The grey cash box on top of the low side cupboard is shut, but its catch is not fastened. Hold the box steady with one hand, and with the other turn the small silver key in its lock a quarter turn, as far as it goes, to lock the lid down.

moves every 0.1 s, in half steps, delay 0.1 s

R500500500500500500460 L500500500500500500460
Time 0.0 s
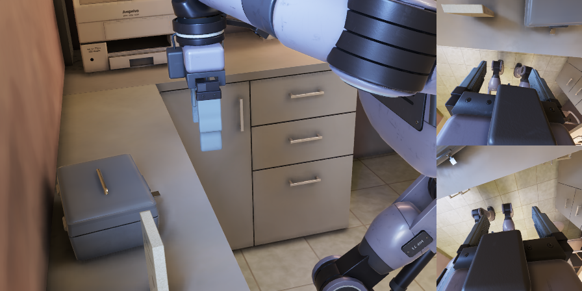C525 R494567495500600499486501599094e527525558 L491575416501600500486500599094e533529359

R496502495500498500460 L498504503500496504460
R488506489500498500460 L495510509500488512460
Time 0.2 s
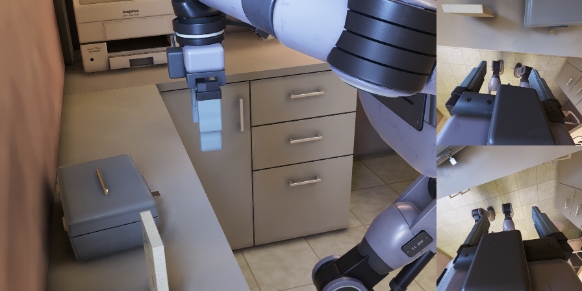C525 R494567495500600499486501599094e527525558 L491575416500600500486500599094e533529359

R477512480499496502500 L494518515501480519500
R465516473499494502500 L492524521499474525460
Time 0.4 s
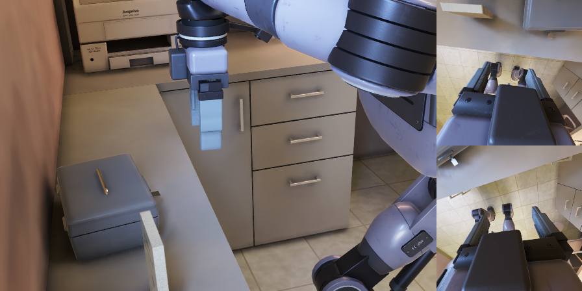C525 R492568493500600499485501599091e526525557 L490576417495600500480499598064e533529358

R461518468501494503460 L490528526501472526464
R461520468501494503464 L489528528502470524500
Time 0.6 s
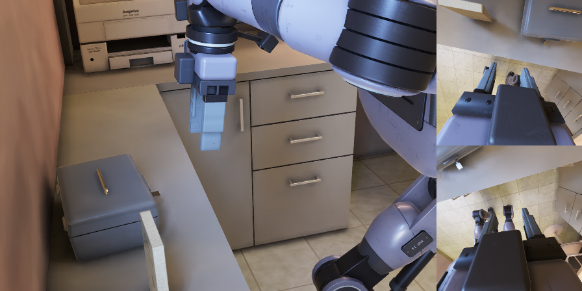C525 R488570490500600499483501598039e524525554 L489579420485599498470497595054e533529358

R461520468499492502500 L490530526504470525500
R461520468499492502500 L490528526504470525500
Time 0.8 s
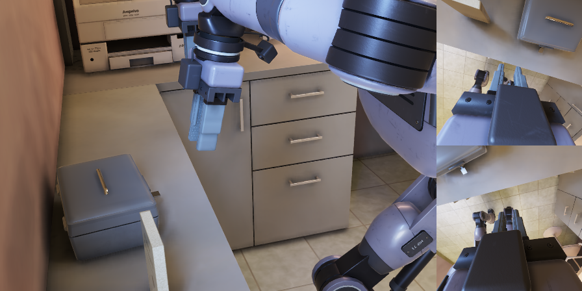C525 R484572487499600499480501598018e521526550 L488582423477597497460493591018e533529359

R462520466500494504500 L492528526505468524500
R461522468500494504500 L492528526508468523500
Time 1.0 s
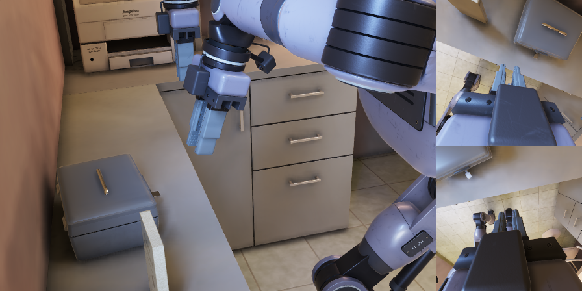C525 R479574483498600499477501597018e518527546 L487585425468595495451488586018e532529361

R462522469499494502500 L491528525508470523500
R462522469499494502500 L491528525510470522500
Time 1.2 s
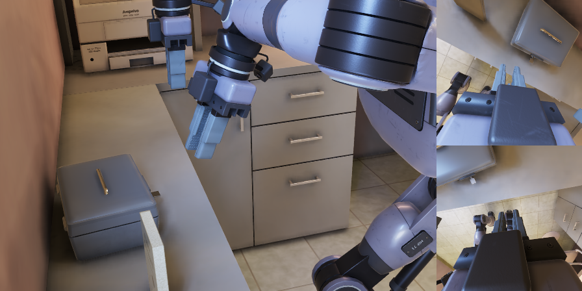C525 R475577480497600499475501597018e516528542 L486588428460592493443481580018e531529363

R463524467499494502500e483506461 L491528525512468523500
R462524469501494503500 L490528526513470521500
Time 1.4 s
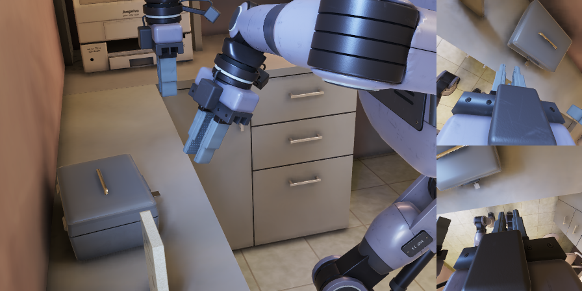C525 R471579476497600498473501596018e514529538 L485591431454588492436473572018e530530366

R462524469501492503500 L490528526513470521500
R464526470499492502500 L491528525515470522500
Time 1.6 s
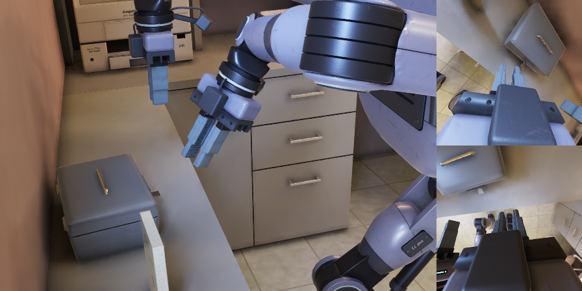C525 R467582473496600498471500596018e512530533 L484594434448585490431465563018e528532369

R464528470498494503500 L489526524515472522500
R464528470500494504500 L489526524517472523500
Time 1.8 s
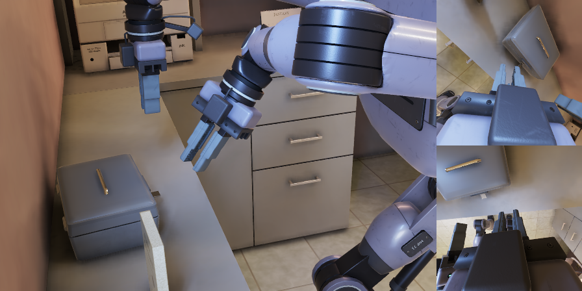C525 R463585469496600498468501595018e510532529 L483597436442581489428455553018e527534373

R466528471501494503500 L489526524516474525500
R466528471499494502500 L488528525517474526500
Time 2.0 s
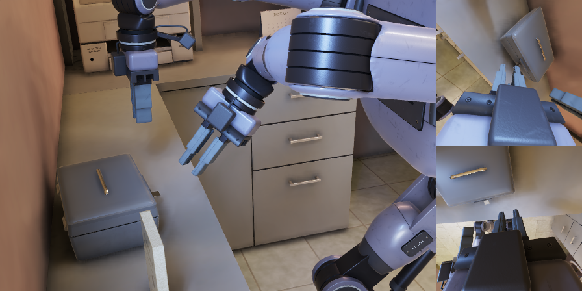C525 R459588466495600498466500594018e509534524 L482600439436576487427446542018e525536377

R466530471499492502500 L486526524517476526500
R468532472500492504500 L487526523517476526500
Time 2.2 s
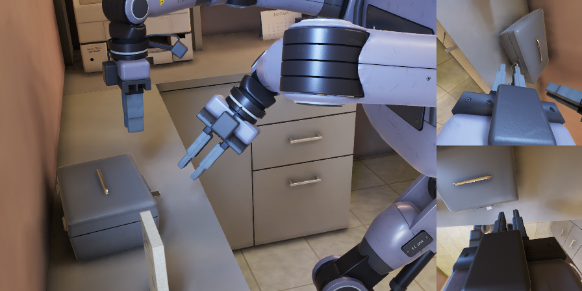C525 R456591463494600497464501593018e508536519 L480603442430570485429437532018e524540381

R470530476500494504500 L487526523517478526500
R474526481499494502500 L484526523518480529500
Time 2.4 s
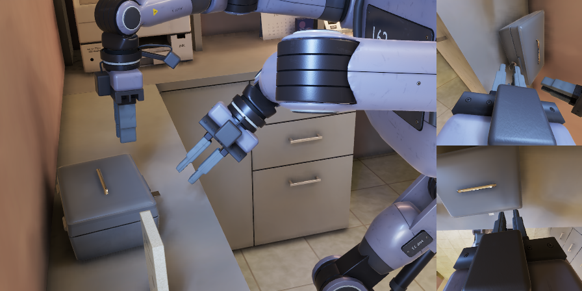C525 R452595460493600497461500592018e507539514 L479606444425564483434428522018e523544385

R481520485499494502500 L484524521518480529500
R488514489 L484524521517480531500
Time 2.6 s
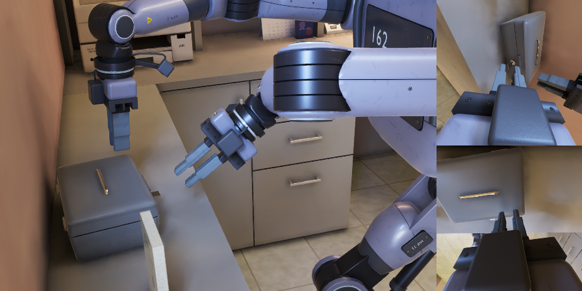C525 R450597458493600496459500591018e507541510 L477609447420557481441420512018e523548390

R492508493501498503500 L482522520515482530500
L484520516514482531500
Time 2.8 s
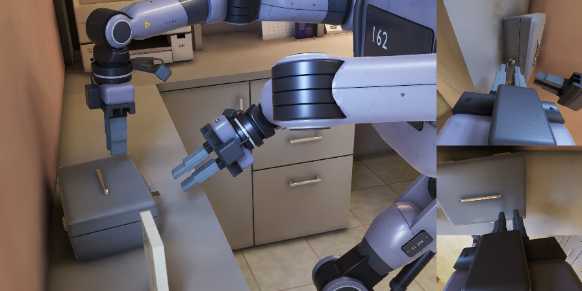C525 R449599457492600496458500591018e507542508 L475612449415549478450414503018e523553394

L487514511514484529500
L491508508509488524500
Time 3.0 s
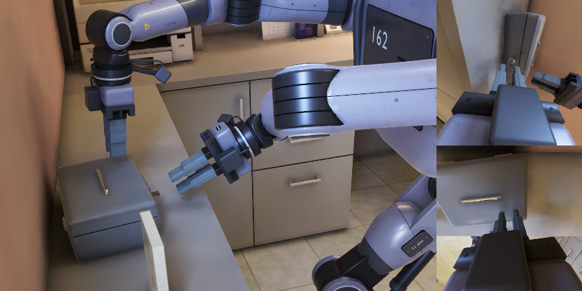C525 R448599457492600497458500591018e507543507 L473614450412540475460408495018e524557399

L494504503505494515500
L497502501501498505500
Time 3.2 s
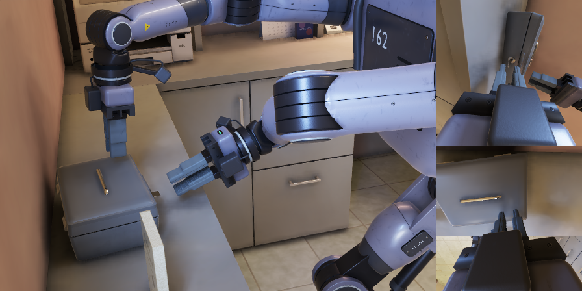C525 R448599457492600497458500591018e507543507 L472614451410534472468406491018e524560403

hold
L500500500
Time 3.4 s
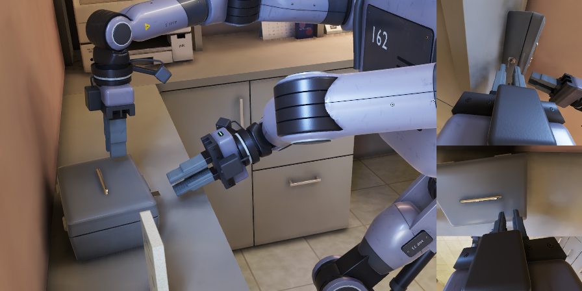C525 R448599457492600497458500591018e507543507 L472614451410532472469405490018e525561403

hold
R500512500
R500528500
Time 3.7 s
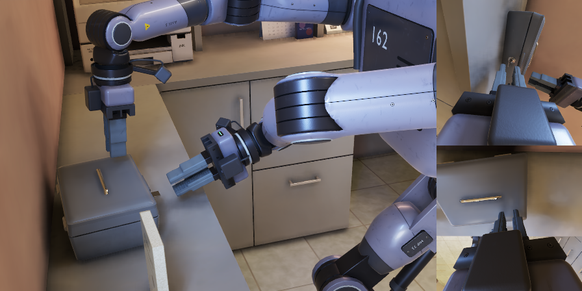C525 R448599457492600497458500591018e507543507 L472614451410533472469405490018e525561403

R500538500
R500532500
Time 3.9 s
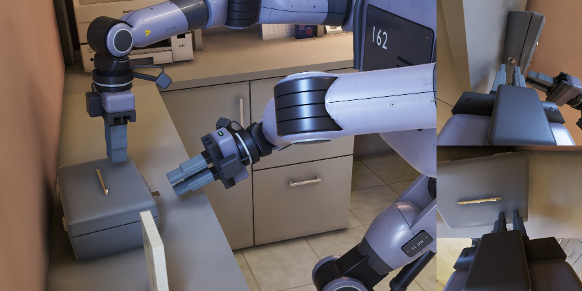C525 R448603457492600497458500591018e507544507 L472614451410533472469405490018e525561403

R500520500
hold
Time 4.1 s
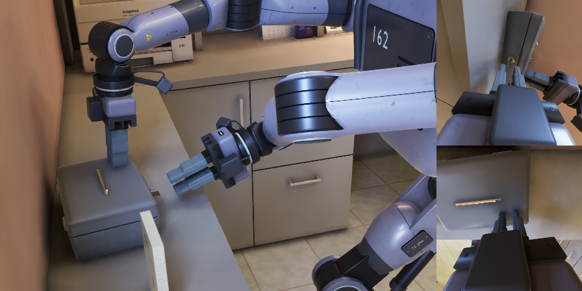C525 R448604457491600496458500591018e507545507 L472614451410533472469405490018e525561403

hold
hold
L496502500
